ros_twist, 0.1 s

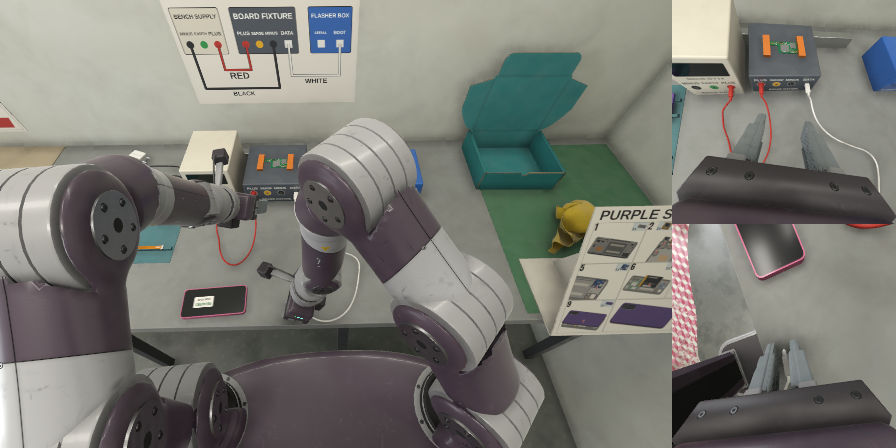R 279 86 17, 7 35 -93, 98 -18 0, 19. L 479 168 152, 62 -16 -77, -26 -97 0, 50. Base. Head -3 54. Camera 14 -3 712, 58 -3 -81, -5 -100 0

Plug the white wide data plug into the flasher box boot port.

right_twist: {linear: {x: -0.002, y: 0.007, z: -0.013}, angular: {x: 0.00, y: 0.00, z: 0.00}}
right_gripper: {position: 0.019}
left_twist: {linear: {x: 0.000, y: 0.000, z: 0.000}, angular: {x: 0.00, y: 0.00, z: 0.00}}
left_gripper: {position: 0.050}
cmd_vel: {linear: {x: 0.000, y: 0.000}, angular: {z: 0.00}}
head: {pan: 0.00, tilt: 0.00}
